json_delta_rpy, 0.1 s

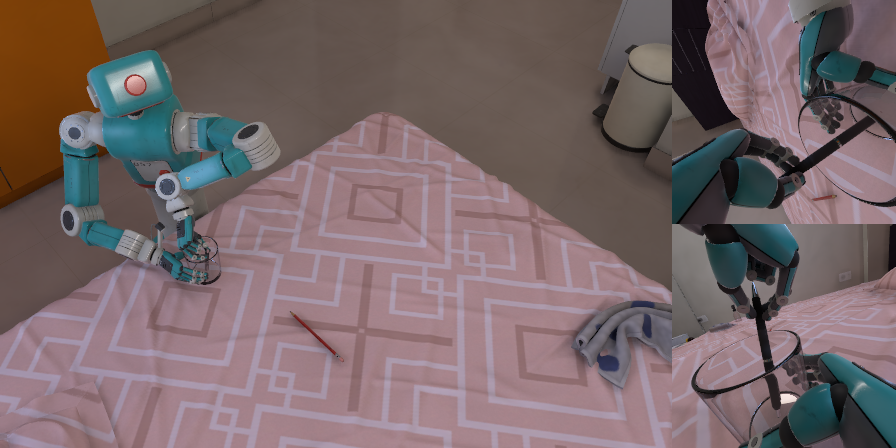R 355 152 45, -37 86 -35, 92 40 1, 63, tips 10 -11 80, 14 71 81, 3 70 83, -8 67 80, -18 65 69. L 382 177 116, 13 69 -71, -91 36 19, 5, tips 10 -22 82, 15 -37 83, 4 -37 83, -7 -27 39, -14 -26 35. Camera 1233 499 1181, -66 -2 -75, -3 100 -1

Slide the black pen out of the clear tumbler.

{"right": {"grip": 0.89}, "left": {"position": {"x": 0.6, "y": 0.0, "z": 4.1}, "grip": 0.00}}
